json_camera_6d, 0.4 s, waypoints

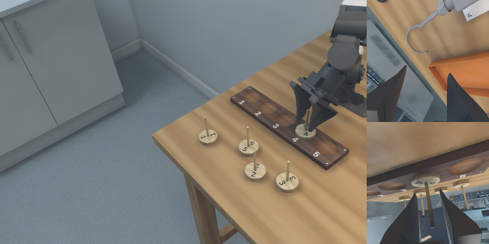R 307 2 920, -54 78 31, 43 57 -70, 42. L 551 260 473, -35 84 41, 93 37 2, 75. Camera 724, -15 -72 -68
{"right": {"position": [0.307, 0.002, 0.920], "rotation": [0.729, 0.244, 0.640, 0.426, 0.570, -0.702], "gripper": 0.042}, "left": {"position": [0.551, 0.260, 0.473], "rotation": [0.135, -0.391, 0.910, 0.929, 0.370, 0.021], "gripper": 0.075}}

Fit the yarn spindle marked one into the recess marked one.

{"right": {"position": [0.297, -0.010, 0.899], "rotation": [0.717, 0.280, 0.638, 0.422, 0.554, -0.718], "gripper": 0.041}, "left": {"position": [0.551, 0.260, 0.473], "rotation": [0.135, -0.391, 0.910, 0.929, 0.370, 0.021], "gripper": 0.075}}
